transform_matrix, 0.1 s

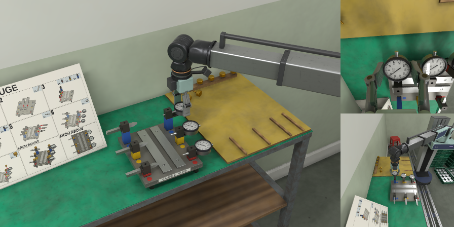R 584 -640 115, 0 0 -100, 2 100 0, 54. Base. Camera 1103 341 926, -35 -72 -60, -89 45 -3
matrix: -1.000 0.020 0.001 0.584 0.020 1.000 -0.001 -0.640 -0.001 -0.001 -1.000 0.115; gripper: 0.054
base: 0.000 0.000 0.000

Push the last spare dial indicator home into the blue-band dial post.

matrix: -1.000 0.019 0.003 0.598 0.019 1.000 0.000 -0.640 -0.003 0.000 -1.000 0.115; gripper: 0.045
